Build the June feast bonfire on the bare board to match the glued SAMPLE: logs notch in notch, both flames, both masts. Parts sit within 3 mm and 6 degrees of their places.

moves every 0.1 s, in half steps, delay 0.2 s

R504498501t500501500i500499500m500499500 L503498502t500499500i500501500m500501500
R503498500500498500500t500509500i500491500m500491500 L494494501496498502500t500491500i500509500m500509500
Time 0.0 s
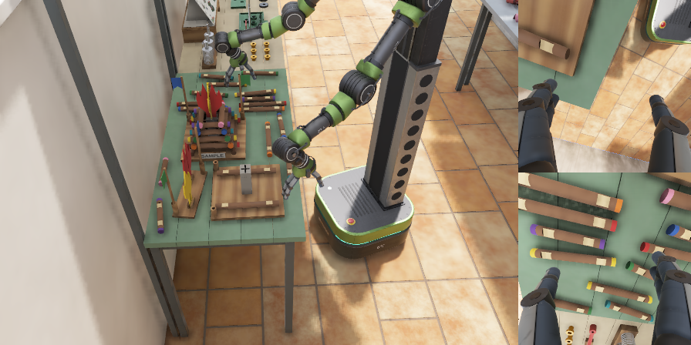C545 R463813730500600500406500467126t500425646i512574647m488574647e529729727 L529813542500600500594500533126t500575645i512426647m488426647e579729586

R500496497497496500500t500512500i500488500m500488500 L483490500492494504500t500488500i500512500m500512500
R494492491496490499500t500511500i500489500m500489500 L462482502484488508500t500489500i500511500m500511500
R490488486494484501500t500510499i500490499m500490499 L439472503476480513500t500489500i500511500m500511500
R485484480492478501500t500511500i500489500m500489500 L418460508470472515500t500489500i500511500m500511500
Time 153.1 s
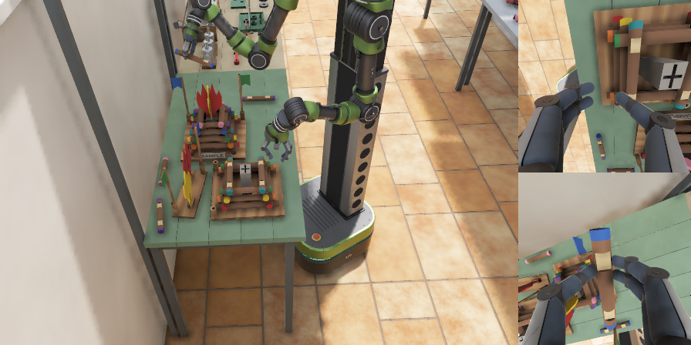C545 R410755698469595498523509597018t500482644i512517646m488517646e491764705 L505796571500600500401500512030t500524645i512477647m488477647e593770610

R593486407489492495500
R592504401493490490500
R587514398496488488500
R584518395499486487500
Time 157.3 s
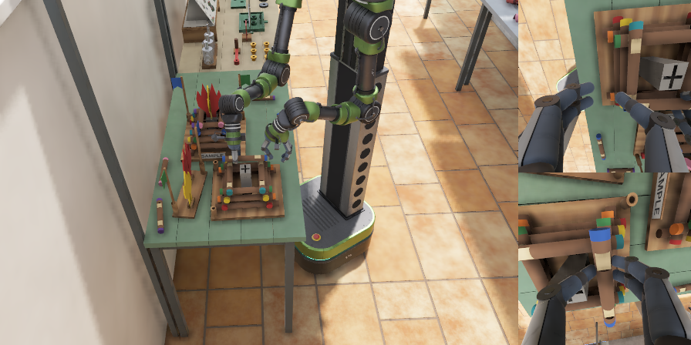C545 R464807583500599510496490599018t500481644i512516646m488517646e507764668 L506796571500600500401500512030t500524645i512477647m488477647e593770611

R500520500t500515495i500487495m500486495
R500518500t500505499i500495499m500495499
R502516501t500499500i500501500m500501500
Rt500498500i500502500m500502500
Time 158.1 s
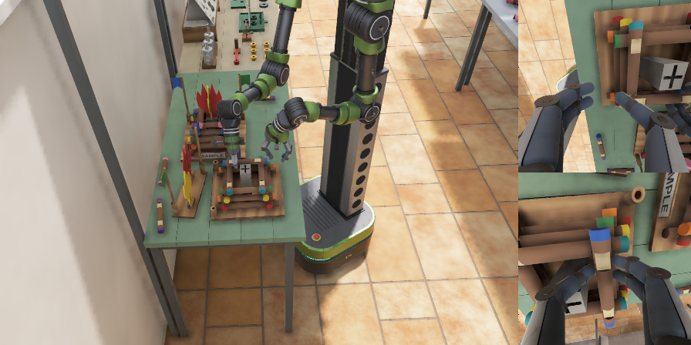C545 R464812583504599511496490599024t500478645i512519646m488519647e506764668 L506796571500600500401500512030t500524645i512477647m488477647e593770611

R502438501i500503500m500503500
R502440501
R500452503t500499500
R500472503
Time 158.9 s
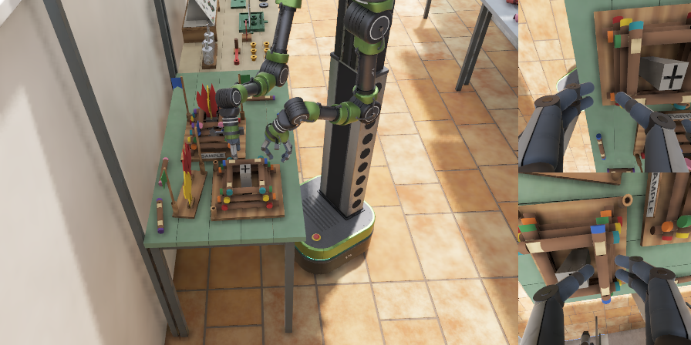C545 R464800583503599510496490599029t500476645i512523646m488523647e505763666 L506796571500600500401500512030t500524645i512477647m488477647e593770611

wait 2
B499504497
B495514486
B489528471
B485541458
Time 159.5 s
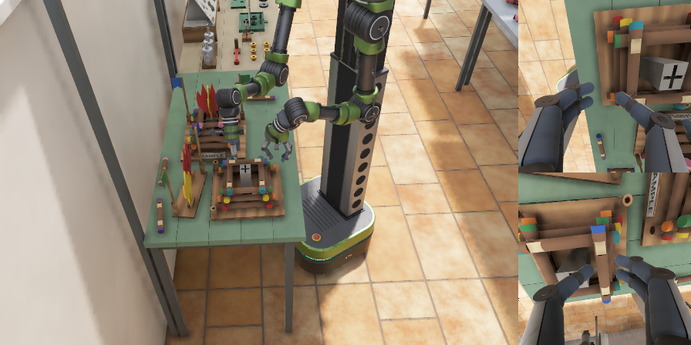C545 R464800583504599510496490599030t500476645i512523646m488523647e506763666 L506796571500600500401500512030t500524645i512477647m488477647e593770610

B482550450
B481554446
B481552448
B484545455
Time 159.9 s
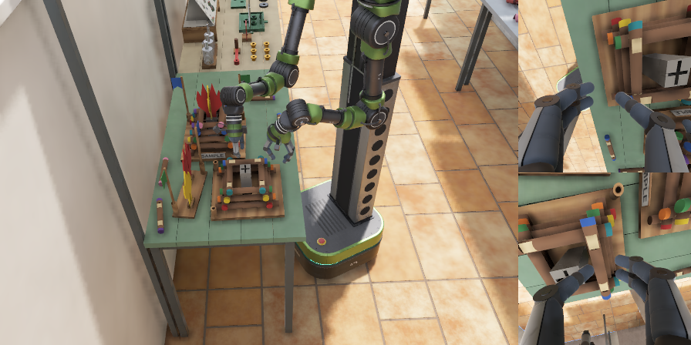C545 R469800585505599510507490599030t500476645i512523646m488523647e520763663 L509796568500600500403500524030t500524645i512477647m488477647e600770598

B489533466
B494518480
hold
hold
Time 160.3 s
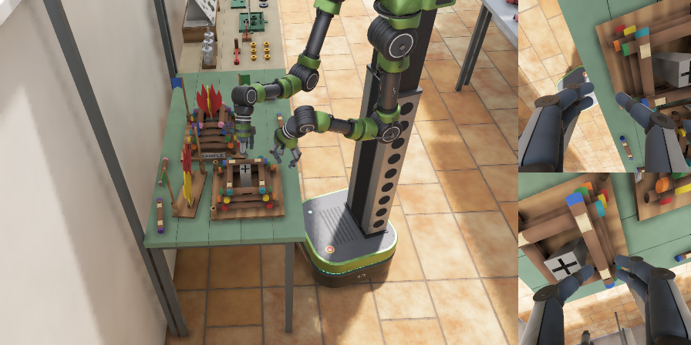C545 R476800585506599510521489597030t500476645i512523646m488523647e537763656 L513796563500600500407499537030t500524645i512477647m488477647e607770579

hold
hold
hold
hold
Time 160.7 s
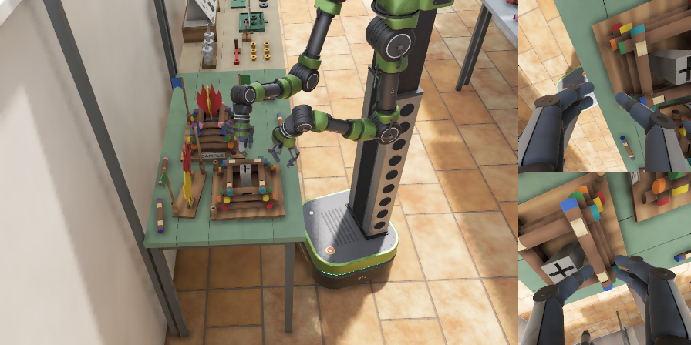C545 R475800587506599509522490597030t500476645i512523646m488523647e537763656 L512796565500600500407500538030t500524645i512477647m488477647e606770580

hold
hold
hold
hold
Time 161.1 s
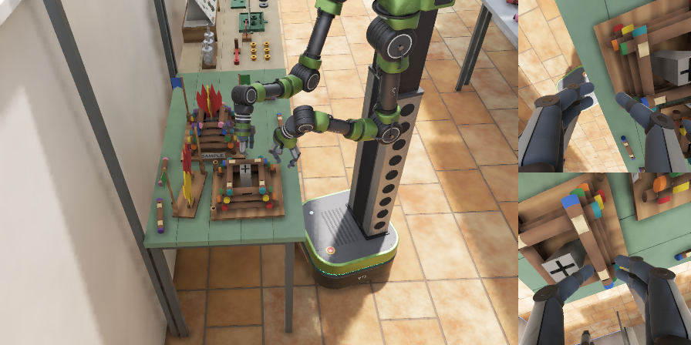C545 R476800586506599509522489597030t500476645i512523646m488523647e537763656 L513796563500600500407500538030t500524645i512477647m488477647e607770580

hold
hold
R504500515
R506502533500498500500
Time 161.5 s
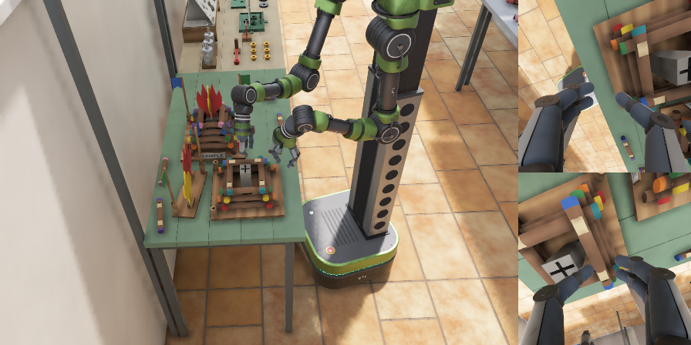C545 R476800586506599509522490597030t500476645i512523646m488523647e537763656 L512796564500600500407500538030t500524645i512477647m488477647e607770580

R509506560500488500500
R511508584500476500500
R517512608502458501500
R517512620502442501500
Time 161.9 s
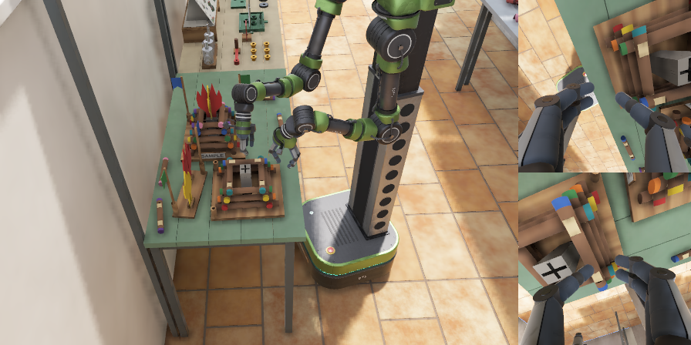C545 R476800591506599509520490597030t500476645i512523646m488523647e539764659 L513796564500600500407500538030t500524645i512477647m488477647e607770580

R518514626502430501500
R518514626502422501500 L500500503
R520514624501420506500 L494502513
R520514620501420513500 L483506527500502500500
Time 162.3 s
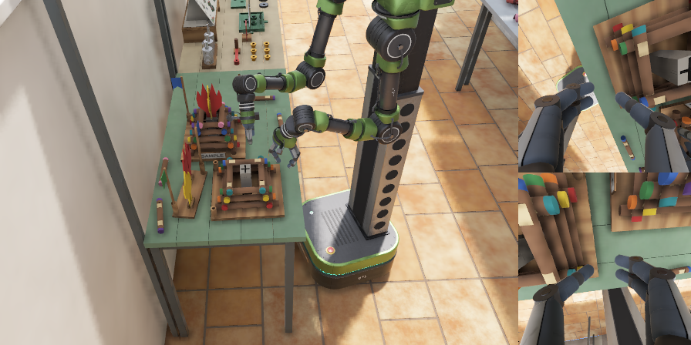C545 R479803611502599511489489599030t500476645i512523646m488523647e545768669 L513796564500600500407500538030t500524645i512477647m488477647e607770580

R520516617498426528500 L468510551500512500500
R521516616495432541500 L456514572497524500500
R522514611498434548500 L450518595497542500500
R521512601505434548500 L450522609497558500500
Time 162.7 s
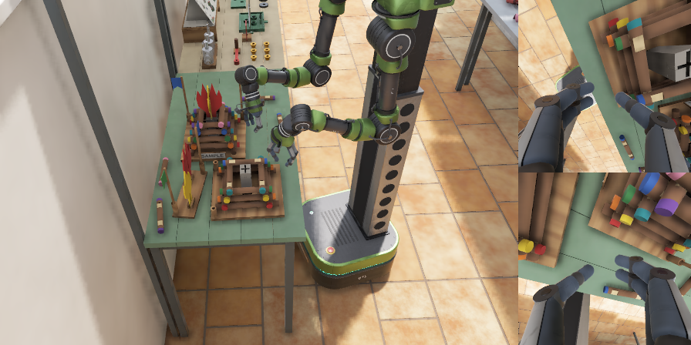C545 R481805632489599508445487583030t500476645i512523646m488523647e554770677 L510797568500600500408500539030t500524645i512477647m488477647e605770579

R518512592516432543500 L454522620497570500500
R515512582524430539500 L458522622497578500500
R514512576530428534500 L468522622497582500500
R512512573533428526500 L474520619497584500500
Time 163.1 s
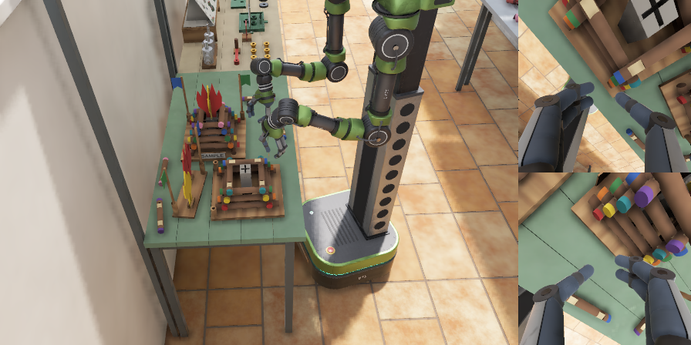C545 R484808650460592499423467555030t500476645i512523646m488523647e573770685 L501801586500600497425502566030t500524645i512477647m488477647e596771577

R512510570536428518500 L483518618499584502500
R512510570541428512500 L489518615498584503500
R512510570541426505500 L496518613498586503500
R512510570540426499500 L503516610499586504500
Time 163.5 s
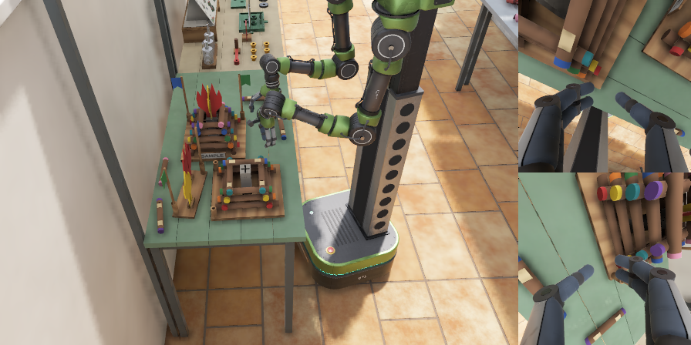C545 R486810663446584494416447511030t500476645i512523646m488523647e584769686 L495805607498600495466504594030t500524645i512477647m488477647e585770579

R511510571539426491500 L507516608500584503500
R510510576537428482500 L511516609500584503500
R508512582533428474500 L517516608499584504500
R508514589529430466500 L523516609499584504500
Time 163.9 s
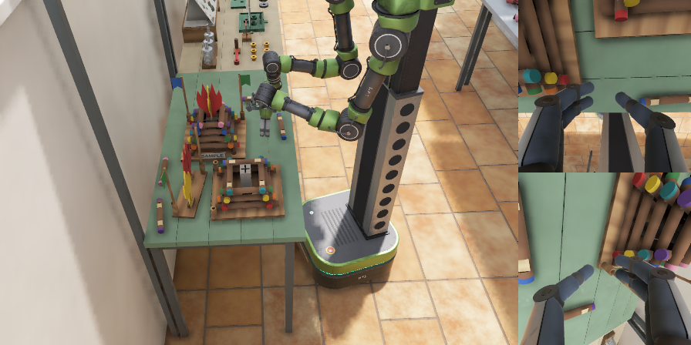C545 R487812676449585490423449461030t500476645i512523646m488523647e587768685 L495808627493600495517506598030t500524645i512477647m488477647e575768584

R508516599518432457500 L529518611499584504500
R510518607509434453500 L532518614500584503500
R513522617504432463500 L538522615502584504500
R515526624501428478500 L545526616502580504500
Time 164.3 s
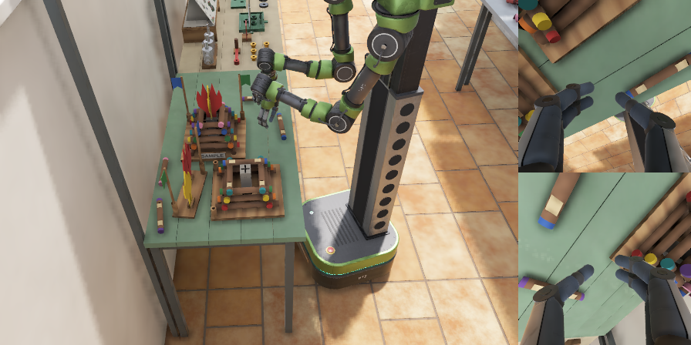C545 R489815691471595487441472424030t500476645i512523646m488523647e580769682 L498811646489599499564508577030t500524645i512477647m488477647e568765592

R517530625501426491500 L552536613502576504500
R519534622501430498500 L557544607503568502500
R516540609500446500500 L551558588503552502500
R513546593502464501500 L540566568502536501500
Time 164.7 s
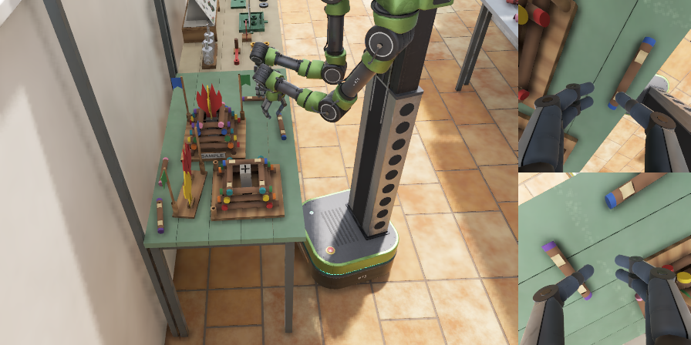C545 R492820716496598481479480404030t500476645i512523646m488523647e571770680 L506817670488599506594510532030t500524645i512477647m488477647e562759607

R507546559502482501500 L524564539502520501500
R504540530 L513550516
R500526507 L506530502
hold
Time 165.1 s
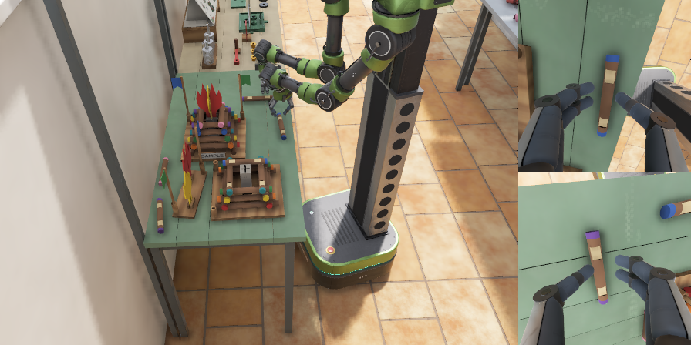C545 R494828731501598480500480402030t500476645i512523646m488523647e568771680 L512828681489599509599510511030t500524645i512477647m488477647e560755613

hold
L503498500
R503498500
hold
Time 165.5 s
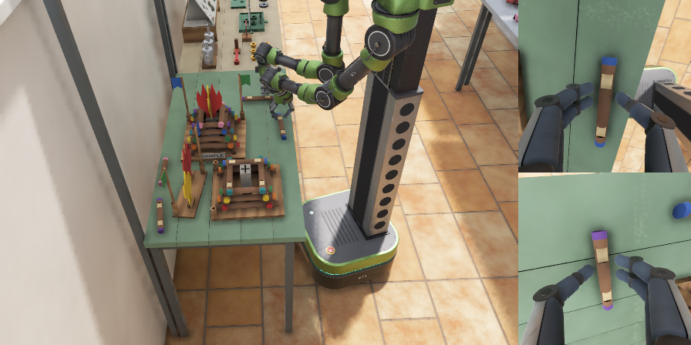C545 R494831731500598481500481402030t500476645i512523646m488523647e568771680 L512831681489599509599510511030t500524645i512477647m488477647e560755614

hold
hold
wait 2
R502498497 L502498497
L503498495
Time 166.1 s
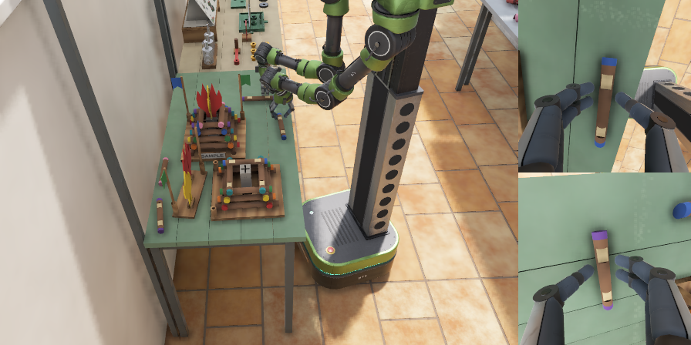C545 R494831731500598481500481402030t500476645i512523646m488523647e568771680 L512831681489599509599510511030t500524645i512477647m488477647e560755614

R502498497
hold
hold
L501510498
L502522497
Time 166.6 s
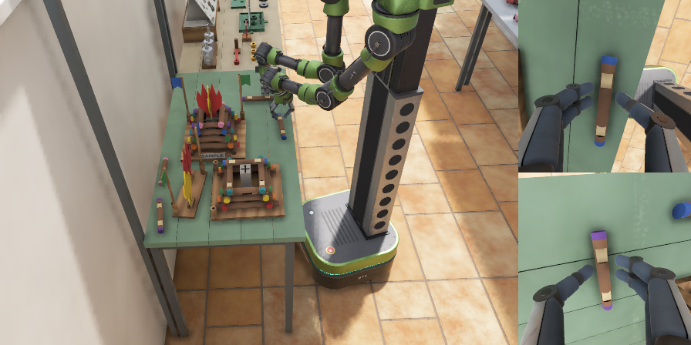C545 R494831731500598481500481402030t500476645i512523646m488523647e568771680 L512831681489599509599510511030t500524645i512477647m488477647e560756613

L502534497
L502538497
L501534498501500498500
L501526498
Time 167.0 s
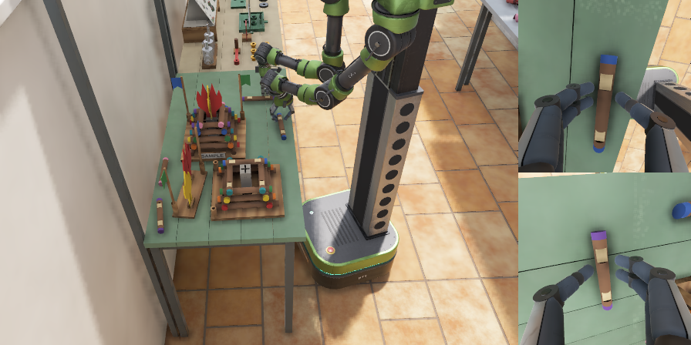C545 R494831731500598481500481402030t500476645i512523646m488523647e568771680 L512836680489599509599510511030t500524645i512477647m488477647e559755614

L501516498
hold
L501506498499500502500
Lt500496501i500506500m500506500
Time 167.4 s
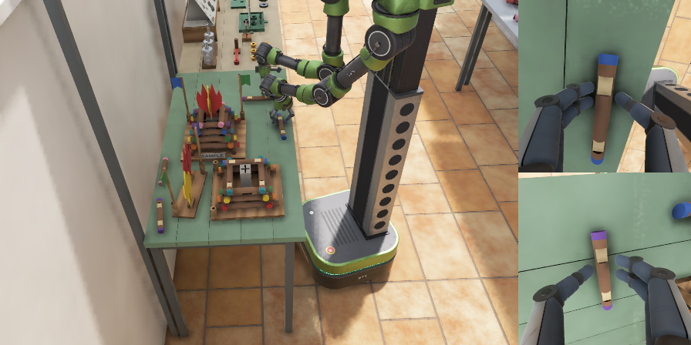C545 R494830731500598481500481402030t500476645i512523646m488523647e568771680 L512839681490599510599509511030t500524645i512477647m488477647e558753615

hold
Li500506500
Lt500495500i500505500m500505500
L500506497t500495500
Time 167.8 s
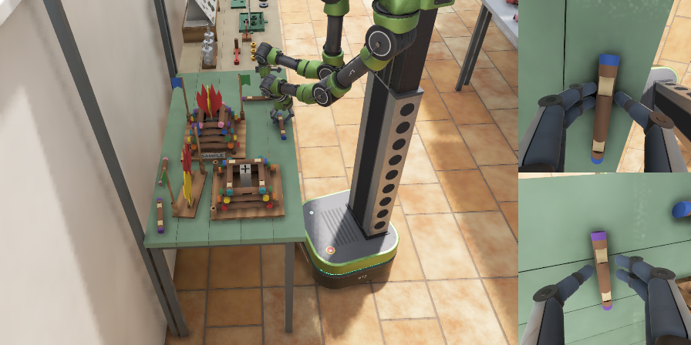C545 R494831731500598481500481402030t500476645i512523646m488523647e568771680 L512839681491599509599508511024t500522646i512481647m488481647e557753616

Lt500491497i500506498m500506498
Lt500483493i500513495m500512495
Lt500477489i500518492m500518492
hold
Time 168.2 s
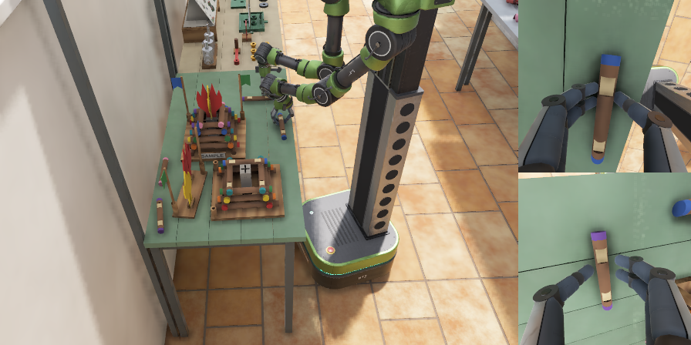C545 R494831731500598481500481402030t500476645i512523646m488523647e568771680 L512839681491599509599508511020t500520645i512484647m488483647e557753616

Li500518492m500518492
hold
Lm500518493
L502502497
L502498497
L502490497
L501476498
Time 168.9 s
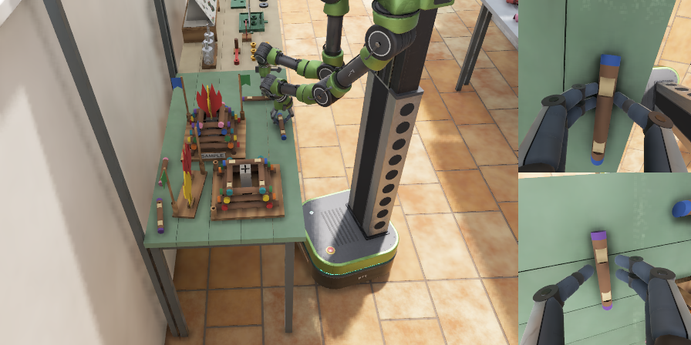C545 R494831731500598481500481402030t500476645i512523646m488523647e568771680 L512840681490599509599509511018t500519644i512484646m488484646e558753616

L497454490502498501500
L490432476500496500500
L478420448500490500500
L464420423500480500500
